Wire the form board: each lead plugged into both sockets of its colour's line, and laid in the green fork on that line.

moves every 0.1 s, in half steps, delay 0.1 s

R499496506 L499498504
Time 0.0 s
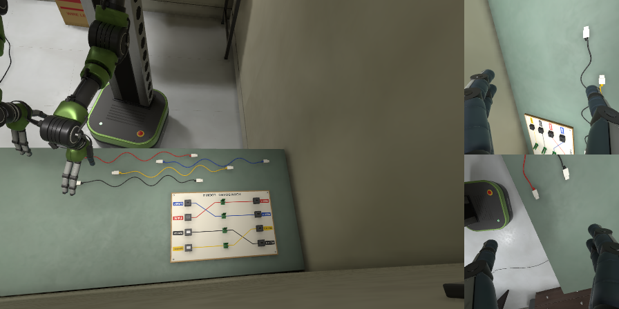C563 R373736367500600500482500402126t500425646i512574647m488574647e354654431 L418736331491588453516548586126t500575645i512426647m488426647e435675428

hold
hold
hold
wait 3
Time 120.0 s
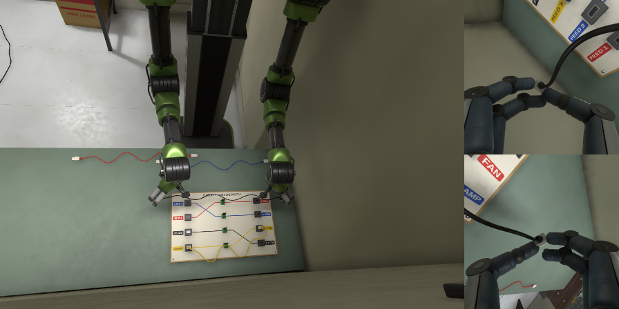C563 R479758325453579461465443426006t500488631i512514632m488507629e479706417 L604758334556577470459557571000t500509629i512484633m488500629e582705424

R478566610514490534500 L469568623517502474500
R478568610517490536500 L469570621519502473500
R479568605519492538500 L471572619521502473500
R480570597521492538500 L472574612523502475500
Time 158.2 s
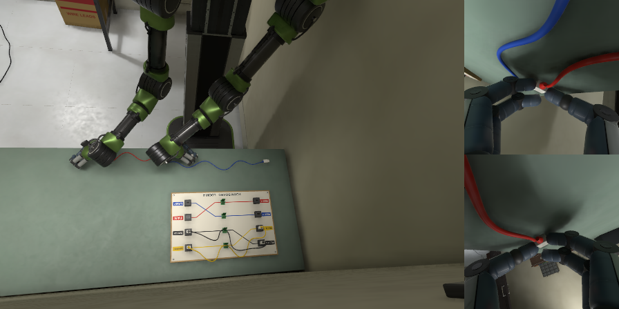C563 R389789368426567491486472405006t500487629i512514631m488506629e467729431 L512790383574567510463528588007t500512629i512485630m488493630e536707412

Li500503499
Lm500501499
Lt500497499i500504499
L500502502
R502502502
hold
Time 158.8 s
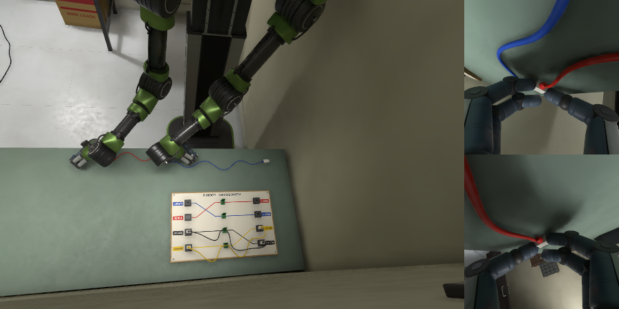C563 R389789368426567491486472405006t500487629i512514631m488506629e467729431 L512790384574567510462528588006t500512629i512484630m488494629e536707412

R502500502 L502500502
R502496502 L502496502
R502490502 L502490502495498505500
R502484502 L502484502486492514500
R502478502500500502500 L502478504477488523500t500498499
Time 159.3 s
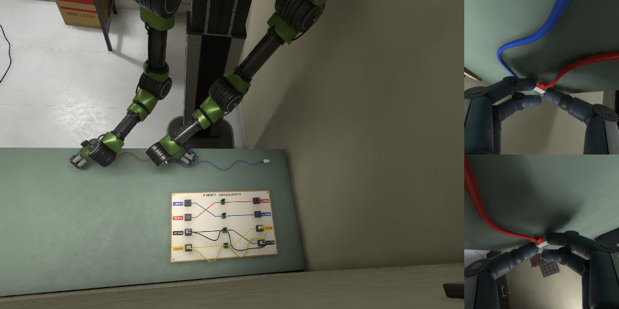C563 R389789368426567491486472405006t500487629i512514631m488506629e467729431 L512789383573568510462529588005t500512629i512485631m488494629e539710414

R504476503 L505476505472484530500
R506472503 L505472505472484530500
R506468503500500502500 L502466504475486527500i500505498
R504466501501500504500 L500464502479488523500
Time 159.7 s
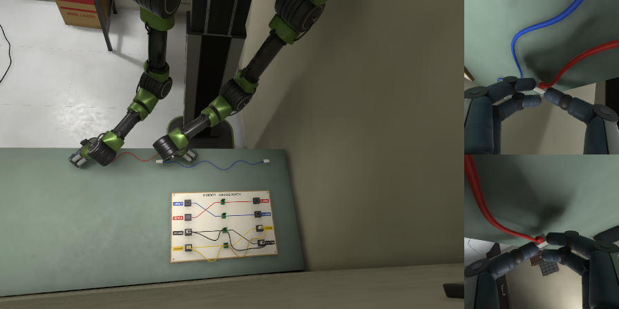C563 R389786368426567491486472405006t500487629i512514631m488506629e468729432 L512786383562578505452533581005t500512629i512485631m488494629e549719422

R504470501 L498466502480490521500i500504498
R504474501 L500472502480490519500t500499500m500500501
R504476503 L501476504480490519500
R504480503 L502480504484490514500
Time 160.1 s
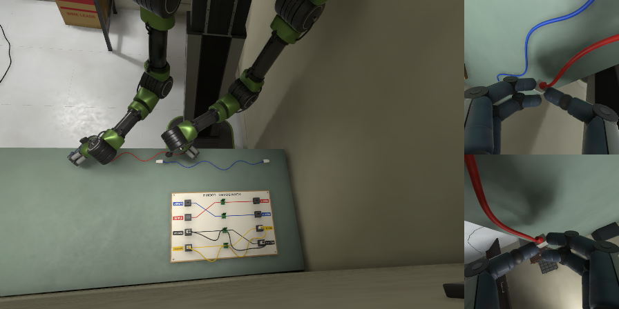C563 R390781368425566491487472405006t500487629i512514631m488506629e469730433 L511781383551586498441536573006t500512630i512485631m488494630e558724430

Rt500502500i500494497 L502488502489494509500
hold
L500498502
hold
